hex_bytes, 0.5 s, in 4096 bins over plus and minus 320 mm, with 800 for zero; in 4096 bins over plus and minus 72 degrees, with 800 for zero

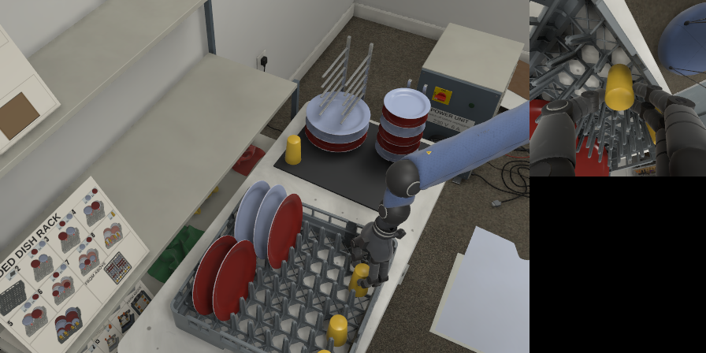R 259 1355 835, -20 98 -7, 35 1 -94, 38, tips 0 -29 177, 15 33 178, -15 29 178. Base. Camera 2219, -1 75 66, 100 1 0

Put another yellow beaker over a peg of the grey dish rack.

8047FF7FE800800800BC280078D82180086581A800852815800800800
